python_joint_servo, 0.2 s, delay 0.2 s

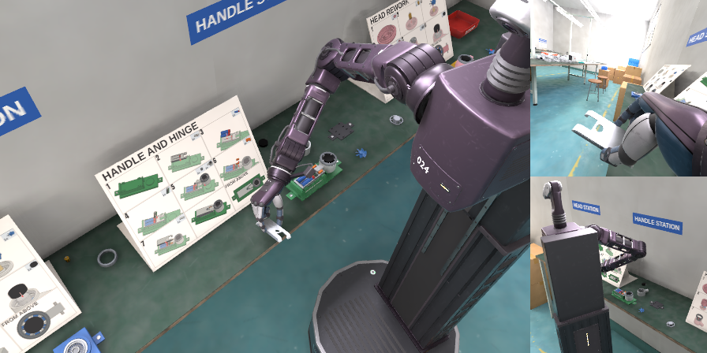R joints -16 64 -30 109 20 4 60, 362 -205 107, 19 59 -79, 94 12 31, 24, tips 12 9 105, 12 56 106, 6 37 56, -8 35 50, -18 34 45. Torso joints 745. Base. Camera 623 316 1025, -27 -57 -78, -90 44 0
arm.servo_j([-0.285, 1.125, -0.515, 1.902, 0.356, 0.073, 1.045])
arm.gripper.move(0.024)
arm.move_thumb(0.012, 0.009, 0.105)
arm.move_index(0.012, 0.056, 0.106)
arm.move_middle(0.006, 0.037, 0.056)
arm.move_ring(-0.008, 0.035, 0.050)
arm.move_little(-0.018, 0.034, 0.045)
torso.move(0.745)
base.move(0.000, 0.000, 0.000)

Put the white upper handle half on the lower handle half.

arm.servo_j([-0.050, 1.298, -0.850, 1.843, 0.252, 0.260, 1.146])
arm.gripper.move(0.009)
arm.move_thumb(0.012, 0.017, 0.104)
arm.move_index(0.013, 0.048, 0.105)
arm.move_middle(0.006, 0.037, 0.055)
arm.move_ring(-0.009, 0.035, 0.050)
arm.move_little(-0.017, 0.034, 0.045)
